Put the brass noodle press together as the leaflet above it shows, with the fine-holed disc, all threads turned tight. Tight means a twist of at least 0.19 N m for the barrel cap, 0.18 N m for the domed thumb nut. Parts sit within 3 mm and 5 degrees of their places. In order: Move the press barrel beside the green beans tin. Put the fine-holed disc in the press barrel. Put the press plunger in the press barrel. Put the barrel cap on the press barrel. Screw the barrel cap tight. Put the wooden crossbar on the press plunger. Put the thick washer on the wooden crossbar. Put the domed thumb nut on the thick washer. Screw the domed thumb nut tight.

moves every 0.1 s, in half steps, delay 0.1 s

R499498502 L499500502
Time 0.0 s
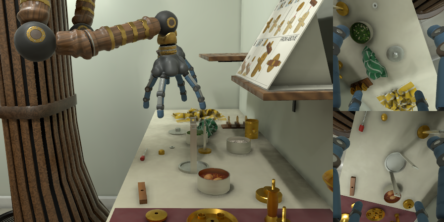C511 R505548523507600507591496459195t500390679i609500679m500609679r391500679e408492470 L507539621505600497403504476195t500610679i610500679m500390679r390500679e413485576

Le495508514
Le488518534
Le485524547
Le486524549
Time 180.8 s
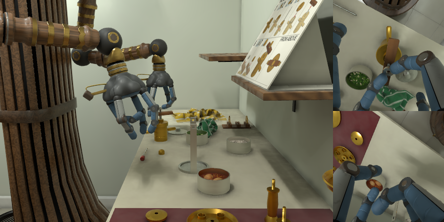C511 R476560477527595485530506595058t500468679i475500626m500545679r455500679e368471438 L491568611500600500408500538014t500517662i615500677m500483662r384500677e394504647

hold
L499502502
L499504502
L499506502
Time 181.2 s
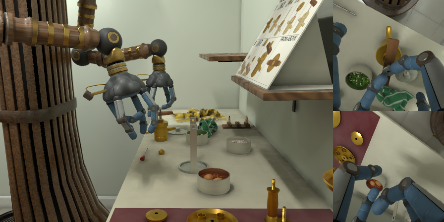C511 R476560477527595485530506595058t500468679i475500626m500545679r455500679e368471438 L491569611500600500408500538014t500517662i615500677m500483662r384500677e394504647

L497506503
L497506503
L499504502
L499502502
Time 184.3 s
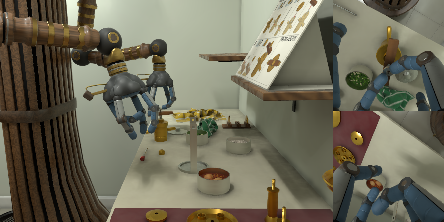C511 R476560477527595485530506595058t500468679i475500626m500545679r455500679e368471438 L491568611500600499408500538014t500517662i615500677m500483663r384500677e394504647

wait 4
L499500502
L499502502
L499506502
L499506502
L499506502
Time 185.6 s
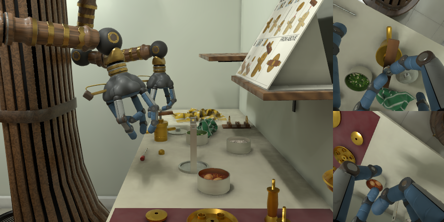C511 R476560477527595485530506595058t500468679i475500626m500545679r455500679e368471438 L491570611500600499408500538014t500517662i615500677m500484663r384500677e394504647

L499498502
L499496502
L499492502
L499488502
L499484502
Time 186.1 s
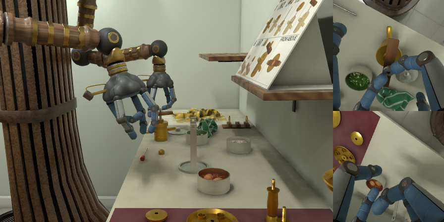C511 R476560477527595485530506595058t500468679i475500626m500545679r455500679e368471438 L491569611500600499408500538014t500517662i615500677m500484663r384500677e394504647

L499480502
L499480502
L499484502
L499488502
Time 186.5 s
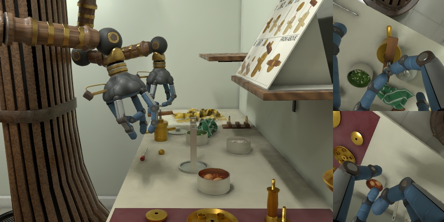C511 R476560477527595485530506595058t500468679i475500626m500545679r455500679e368471438 L491565611500600499408500538014t500517662i615500677m500484663r384500677e394504647

L499492502
hold
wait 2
L497502503499500498500
L497506503498500494500
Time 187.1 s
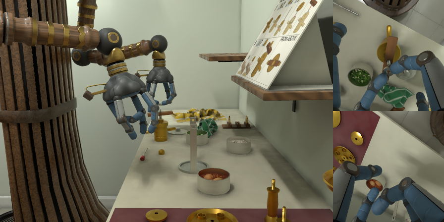C511 R476560477527595485530506595058t500468679i475500626m500545679r455500679e368471438 L491564611500600499408500538014t500517662i615500677m500484663r384500677e394504647

L496512501497500490500
L494516502495500489500
L495514503496500491500
L497510505498500492500
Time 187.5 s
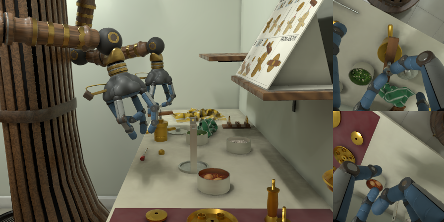C511 R476560477527595485530506595058t500468679i475500626m500545679r455500679e368471438 L491567611507600497408507538014t500517662i615500677m500484663r384500677e389502649

L499506502
L499504502
L499502502
hold
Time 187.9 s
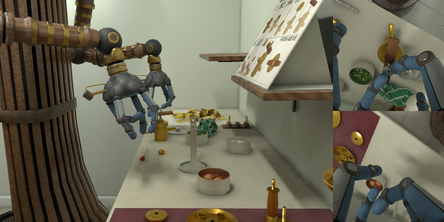C511 R476560477527595485530506595058t500468679i475500626m500545679r455500679e368471438 L491568611509600497408510538014t500517662i615500677m500484663r384500677e387502650

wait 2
L499500502
L499502502
L499504502
L499506502
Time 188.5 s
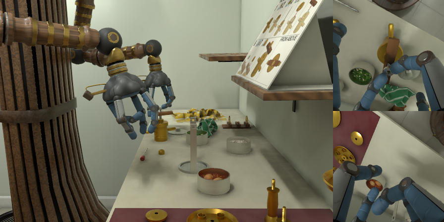C511 R476560477527595485530506595058t500468679i475500626m500545679r455500679e368471438 L491569611509600497408510538014t500517662i615500677m500484663r384500677e387502650

L499508502
L499508502
L499506502
hold
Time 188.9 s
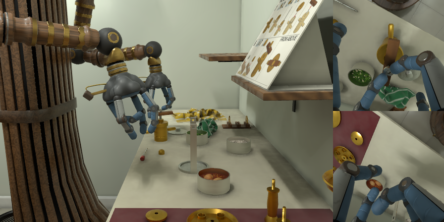C511 R476560477527595485530506595058t500468679i475500626m500545679r455500679e368471438 L491570611509600497408510538014t500517662i615500677m500484663r384500677e387502650

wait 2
L499500502
L499502502
L499506502
L498506501
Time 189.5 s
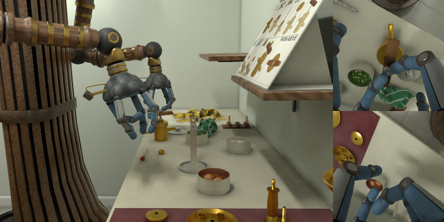C511 R476560477527595485530506595058t500468679i475500626m500545679r455500679e368471438 L491571611509600497408510538014t500517662i615500677m500484663r384500677e387502650

L498506501
L499504502
hold
hold
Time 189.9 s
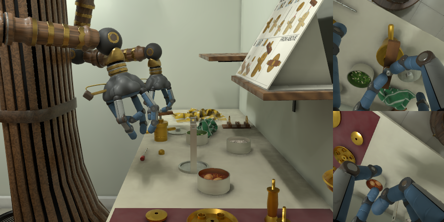C511 R476560477527595485530506595058t500468679i475500626m500545679r455500679e368471438 L491572611509600497408510538014t500517662i615500677m500484663r384500677e387502650

Lt500497499m499507495
Lt500499499m500502498
Lt500501500m500499500
Lt500501500
Lt500502500m500498500
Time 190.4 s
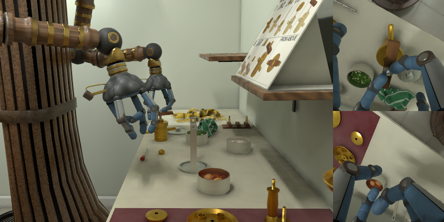C511 R476560477527595485530506595058t500468679i475500626m500545679r455500679e368471438 L491572611509600497408510538015t500518662i615500677m500483663r384500677e387502650

Lt500503500m500497500
Lt500507500i513500494m500492500r488500493
Lt500507500i517500491m500492500r481500489
Li517500490r480500488
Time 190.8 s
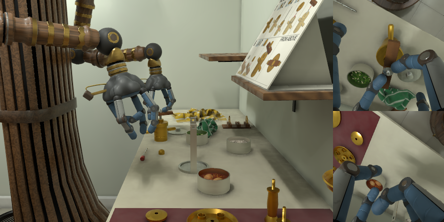C511 R476560477527595485530506595058t500468679i475500626m500545679r455500679e368471438 L491572611509600497408510538025t500523663i621500674m500478662r379500674e387502650

Li516500489r482500488
Li514500490r488500491
Li511500492r492500493
Li506500495r495500496
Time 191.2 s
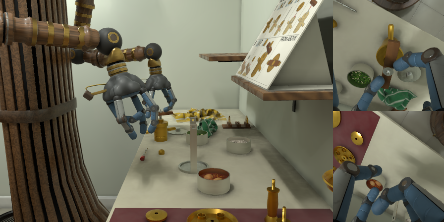C511 R476560477527595485530506595058t500468679i475500626m500545679r455500679e368471438 L491572611509600497408510538033t500527663i642500661m500474663r358500661e387502650

L499496502
L499492502i501500499
L499476502i503500497
L499462502
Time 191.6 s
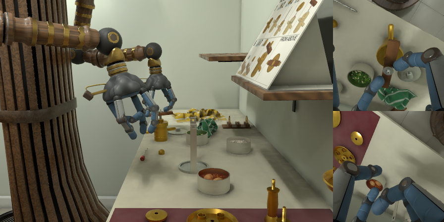C511 R476560477527595485530506595058t500468679i475500626m500545679r455500679e368471438 L491571611509600497408510538033t500527663i643500660m500474663r354500657e387502650

L499458502
L499462502
L499478502
hold
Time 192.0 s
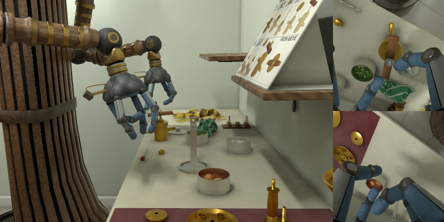C511 R476560477527595485530506595058t500468679i475500626m500545679r455500679e368471438 L491562611509600497408510538033t500527663i643500660m500474663r354500658e388502650

hold
hold
hold
Rt500491500i541500544m500496500r504500500
Rt500486500i563500551m500502500r498500500
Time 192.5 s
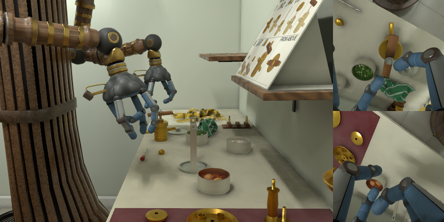C511 R476560477527595485530506595059t500466679i479500635m500544679r456500679e368471438 L491562611509600497408510538033t500527663i643500660m500474663r354500658e388502650

Rt500485500i573500544m500508500r492500500
Rt500484500i554500518m500514500r485500500
Rt500482500i529500505m500517500r482500500
Rt500480500i525500501m500518500r481500500
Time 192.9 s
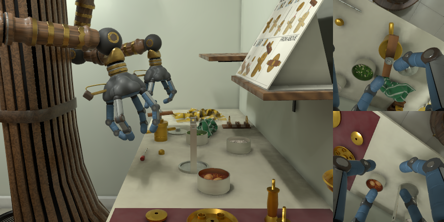C511 R476560477527595485530506595091t500445679i552500679m500556679r444500679e368471438 L491562611509600497408510538033t500527663i643500660m500474663r354500658e388502650

Rt500480500i523500500m500519500r481500500
Rt500482500i523500500m500519500r481500500
Rt500482500i521500500m500519500r481500500
Rt500496501i497500500m500497500r502500500
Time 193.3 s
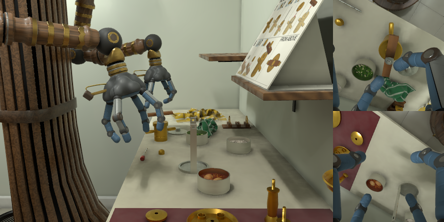C511 R476560477527595485530506595138t500421679i578500679m500578679r421500679e368471438 L491562611509600497408510538033t500527663i643500660m500474663r354500658e388502650

R500500506t500512500i488500500m500489500r511500500 L500496508e502500508
R501504512502502499500t500514500i489500500m500489500r510500500 L500494516
R502508524502504501500t500511499i490500499m500490499r509500499 L504492538501498498500
R505510534503506503500t500509500i489500500m500488500r511500500 L507490560505498497500
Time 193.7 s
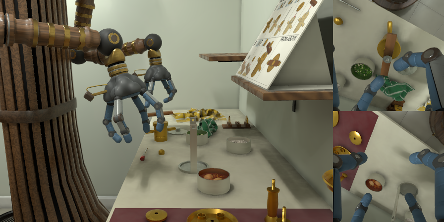C511 R476561479527595486531505595118t500431679i568500679m500568679r430500679e368473440 L492561615510599497408510538033t500527663i643500660m500474663r354500658e387502651

R507512544503508503500t500511500i488500500m500488500r512500500 L510490586507500496500
R509516549505510503500t500512500i488500500m500488500r512500500 L514494608509500494500
R508518554505512503500t500512500i488500500m500488500r513500500 L515496620509498494500
R508518554505512503500t500513500i488500500m500488500r513500500 L516498624509498494500
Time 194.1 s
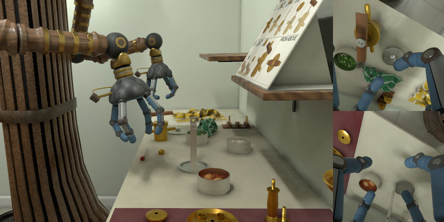C511 R478565489524596488538503592089t500445679i554500679m500554679r444500679e373481447 L495560637513599503408511538033t500527663i643500660m500474663r354500658e384500652

R510516555505510503500t500513500i488500500m500488500r513500500 L517500628511498493500
R510518555505510505500t500513500i488500500m500488500r513500500e530534536 L517502628511498493500
R510518555505512505500t500513500i488500500m500487500r513500500e530532536 L516500626511498495500
R510518555505512503500t500513500i488500500m500487500r513500500 L516500626511500495500
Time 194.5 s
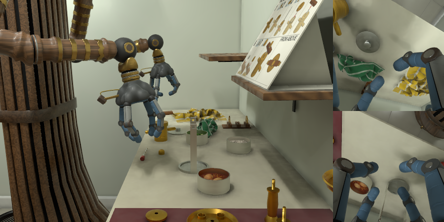C511 R481569501520598490546500589058t500462679i540500679m500540679r460500679e378489455 L499560665517598510408512538033t500527663i643500660m500474663r354500658e384500653

R510518555505510503500t500503499i497500499m500497499r504500499 L517500628511500493500e516504506
R508518556505510505500t500512495i483500493m500483493r518500493 L518500625511498493500e520506505
R508518556503510505500t500503500i496500500m500496500r505500500 L515500614509498494500
R510518555503512503500r503500501 L513498598509498494500
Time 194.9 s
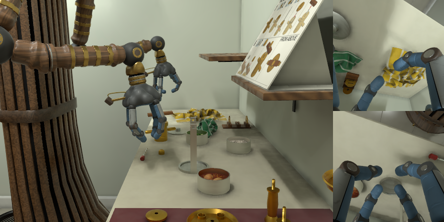C511 R483573514516598492553499585033t500473677i526500676m500526676r474500676e384495465 L503560692521597515409514539033t500527663i643500660m500474663r354500658e389502653

R510518555505512503500t500497502i503500502m500503502r498500502 L511498572509498496500
R510518553505510503500t500513494i482500492m500482491r518500491 L506498546
R508518554505510505500t500501500i499500500m500500501r499500500 L502498522503500497500
R508518554503512505500t500498501m500503502r496500502
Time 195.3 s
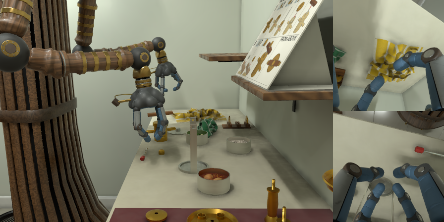C511 R485578526512599494560498580021t500479675i520500674m500519674r481500674e389501475 L505560704523596519409515539033t500527663i643500660m500474663r354500658e393503653

R510518553503512503500
R510518553505510503500e529516538
R509518551505510505500
R509518549503510505500
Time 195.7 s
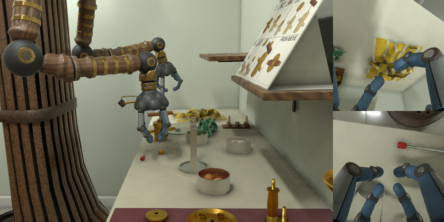C511 R488582538508600496567498574037t500472678i528500678m500528679r472500679e395505485 L505560704524595519409515539033t500527663i643500660m500474663r354500658e392503653

R509518549503512503500
R508518547503512503500
R507518544503510505500
R507518542503510505500
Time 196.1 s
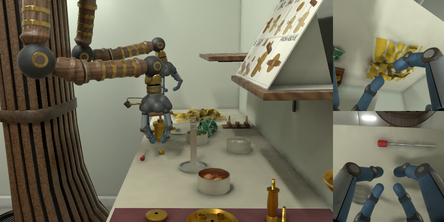C511 R490587549504600497573499568037t500472678i528500678m500528679r472500679e400507495 L505560704524595519409515539033t500527663i643500660m500474663r354500658e392503653

R506518538505512503500
R505516534505510503500
R504516530503508503500
R503516526501506502500
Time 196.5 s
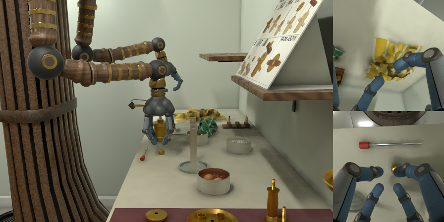C511 R491591557501600499578500562037t500472678i528500678m500528679r472500679e404508502 L505560704524595519409515539033t500527663i643500660m500474663r354500658e392503653

R503514518
R501512512502502499500
R499510504
R498504501
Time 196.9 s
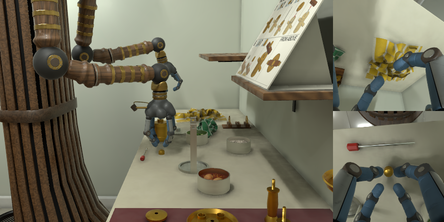C511 R492594560500600500579500561037t500472678i528500678m500528679r472500679e405508504 L505560704524595519409515539033t500527663i643500660m500474663r354500658e392503653

R498502501
hold
hold
hold
hold
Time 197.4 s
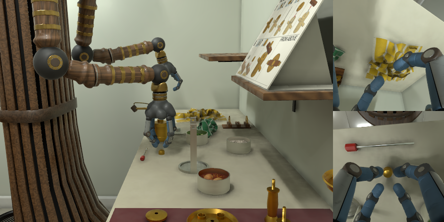C511 R492594560500600500579500561037t500472678i528500678m500528679r472500679e405508505 L505560704524595519409515539033t500527663i643500660m500474663r354500658e392503653

R499498496
R498498494 L498496494
hold
R497500497
hold
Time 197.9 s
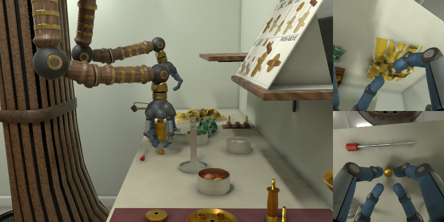C511 R492594560500600500579500561037t500472678i528500678m500528679r472500679e405508504 L506560704524595519409515539033t500527663i643500660m500474663r354500658e392503653

hold
R498506499
R499514498
R499522498 L498498499
R500528500
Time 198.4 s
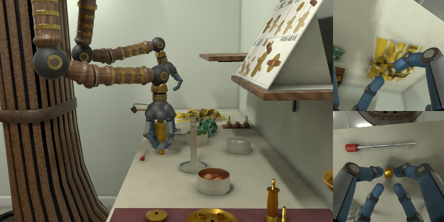C511 R492597560500600500579500561037t500472678i528500678m500528679r472500679e405508505 L506560704524595519409515539033t500527663i643500660m500474663r354500658e392503653

R498528499
R498520499
R498512499
R499506498
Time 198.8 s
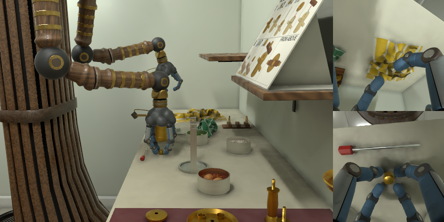C511 R492602560500600500579500561037t500472678i528500678m500528679r472500679e406508506 L506560704524595519409515539033t500527663i643500660m500474663r354500658e392503653

hold
hold
R498500499t500502500i499500500m500498500r502500500
Rt500508500i493500500m500492500r508500500 L498498499
Rt500511500i489500500m500488500r512500500
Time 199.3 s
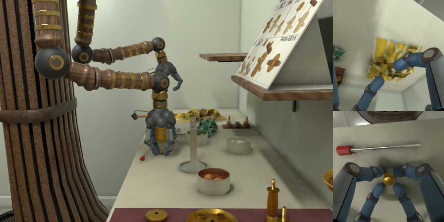C511 R492602560500600500579500561035t500473679i528500678m500527679r473500679e406508506 L505560704524595519409515539033t500527663i643500660m500474663r354500658e392503653

Rt500508500i492500500m500493500r508500500
Rt500504497i493500496m500493496r507500496
Rt500508494i487500491m500486491r514500491
Rt500512491i482500488m500481487r519500487
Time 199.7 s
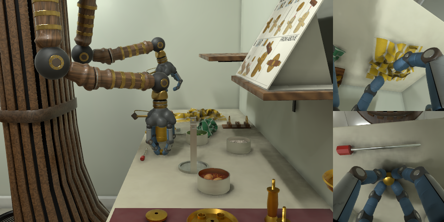C511 R492602560500600500579500561022t500479679i521500678m500521679r479500679e406508506 L505560704524595519409515539033t500527663i643500660m500474663r354500658e392503653

Rt500512493i483500490m500483489r518500489
Rt500511494m500484491
Rr517499490
hold
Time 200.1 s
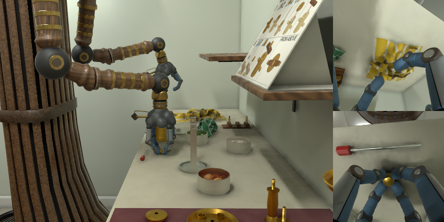C511 R492603560500600500579500561020t500480677i520500677m500520677r480500677e406508506 L505560704524595519409515539033t500527663i643500660m500474663r354500658e392503653

hold
R498496499
R498490501501498502500
R499480502501494502500
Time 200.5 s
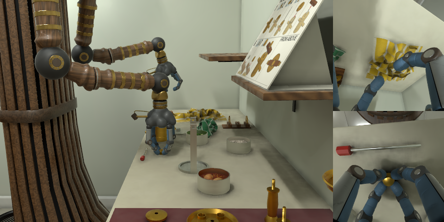C511 R492602560500600500579500561020t500480677i520500677m500520677r480500677e406508506 L505560704524595519409515539033t500527663i643500660m500474663r354500658e392503653

R500472508500488500500
R499466513500478500500
R499460519500466500500
R498458525500454500500
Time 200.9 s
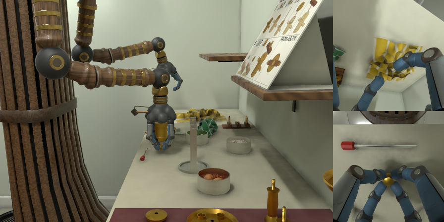C511 R492596562499600500570500571020t500480677i520500677m500520677r480500677e406508507 L505560704524595519409515539033t500527663i643500660m500474663r354500658e392503653

R499458529500446500500
R498458532500444500500
R499458535500442500500
R499456537500442500500
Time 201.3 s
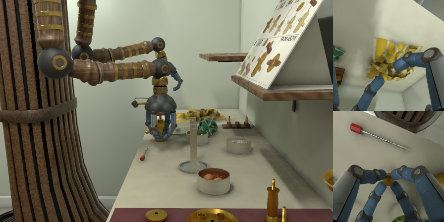C511 R492587569500600500536500593020t500480677i520500677m500520677r480500677e408508509 L505560704524595519409515539033t500527663i643500660m500474663r354500658e392503653

R500456539500442500500
R498458540500442500500
R497458542501444502500
R499458542500444500500
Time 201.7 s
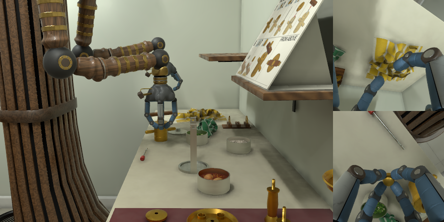C511 R493577578500600500492500600020t500480677i520500677m500520677r480500677e411508515 L505560704524595519409515539033t500527663i643500660m500474663r354500658e392503653

R499458544500442500500
R497460542500442500500i484501491m501484491r517498490
R497462544502442499500
R495466545500442500500
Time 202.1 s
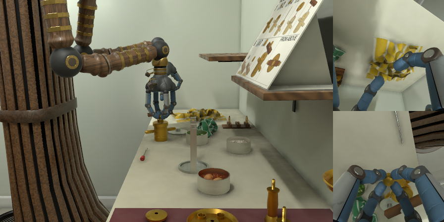C511 R492569588500600500450500587020t500480677i520500677m500520677r480500677e414508521 L505560704524595519409515539033t500527663i643500660m500474663r354500658e392503653

R495468545500444500500
R497472542500444500500
R496474540500442500500e510494537
R494478539500442500500e507494535
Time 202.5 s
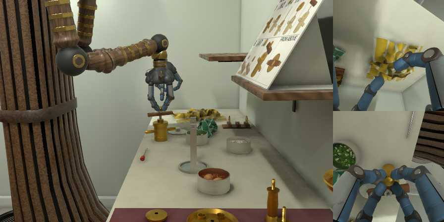C511 R492562598500600499418500557020t500480677i520500677m500520677r480500677e417507529 L505560704524595519409515539033t500527663i643500660m500474663r354500658e392503653

R494482539502444499500e508494531
R496486534500446500500
R494490533500450500500
R494496526500460500500
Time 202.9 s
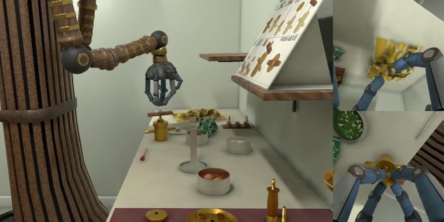C511 R491559606500600499402500517020t500480677i520500677m500520677r480500677e418506535 L505560704524595519409515539033t500527663i643500660m500474663r354500658e392503653

R495500522502470499500
R495502514502482499500m502485492
R496502507
R499500502502498499500
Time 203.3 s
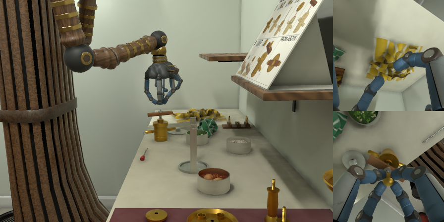C511 R491559611500600500400500498020t500480677i520500677m500520677r480500677e419505537 L505560704524595519409515539033t500527663i643500660m500474663r354500658e392503653

hold
hold
R498502499499500498500
R499508498
